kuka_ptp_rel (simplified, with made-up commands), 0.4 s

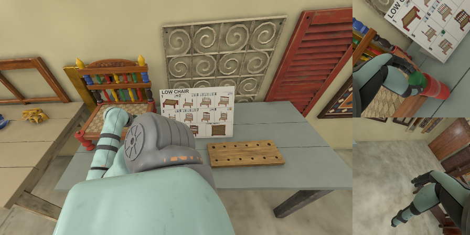R joints 58 -4 21 107 60 -164 63, 534 -214 398, -1 0 -100, 100 0 -1, 81, tips 13 -10 103, 18 89 104, 3 90 105. L joints -41 -1 83 115 77 -83 14, -104 606 172, 1 1 -100, -37 -93 -1, 31, tips 13 -17 104, 20 -60 105, 6 -61 105. Torso joints 297. Base. Head 81 43. Camera 40 81 711, 6 72 -69, 99 -15 -7

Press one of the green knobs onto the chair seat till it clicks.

R: PTP_REL {A1 0.08, A2 -0.12, A3 -0.06, A4 0.01, A5 -0.09, A6 -0.10, A7 0.08}
L: PTP_REL {A1 0.77, A2 -0.12, A3 -0.28, A4 -1.28, A5 -0.94, A6 1.12, A7 -1.39}
L: GRIP(15.9)
